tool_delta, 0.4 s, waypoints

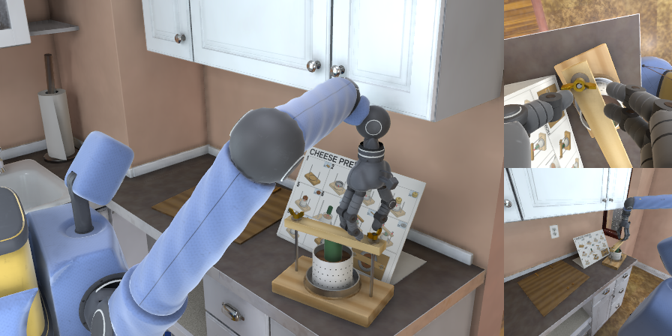R 255 679 1235, -1 100 0, -89 -1 -46, 41, tips 0 -31 176, 15 33 178, -15 33 178. Base. Camera 1826, -1 39 92, 100 3 0

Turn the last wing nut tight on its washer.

R547507500501500468504t500495500i500500500m500500500 B500500500
